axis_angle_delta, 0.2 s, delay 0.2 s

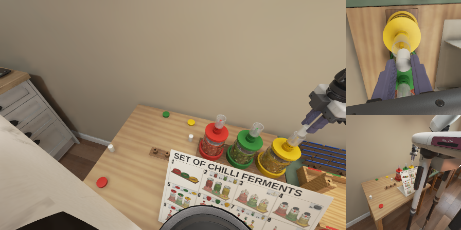R 719 -175 303, 0 0 -100, -91 -41 0, 22. Base. Camera 239 41 670, 59 35 -73, 51 -86 0

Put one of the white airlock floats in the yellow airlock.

position: 0.4 -0.4 -3.2; rotation: 0.00 0.00 -1.00 0.5; gripper: 1.7
base: 0.0 0.0 0.0
